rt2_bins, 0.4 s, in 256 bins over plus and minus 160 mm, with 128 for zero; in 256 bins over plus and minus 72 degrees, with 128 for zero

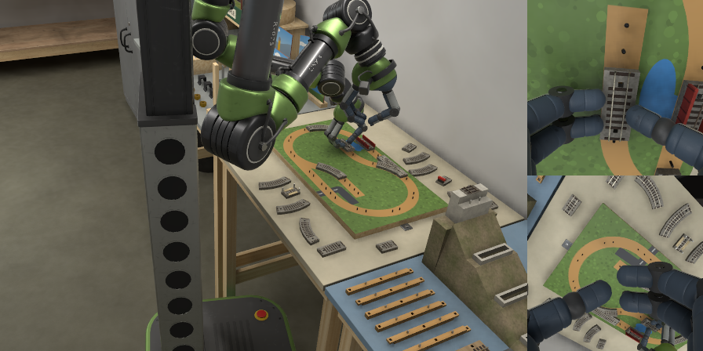R 305 -120 1127, 0 0 -100, -87 50 0, 5, tips 0 -11 129, 12 10 131, -12 10 131. L 388 202 882, 2 0 -100, 96 27 2, 16, tips 0 17 130, 12 -16 131, -12 -16 131. Base. Camera -113 -1082 1663, 17 82 -55, 98 -17 4

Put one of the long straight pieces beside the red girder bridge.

0 128 128 128 128 128 128 246 128 128 128 128 128 128 128 128 128 128 128 124 128 128 128 253 128 128 128 128 128 128 128 128 128 128 128 128
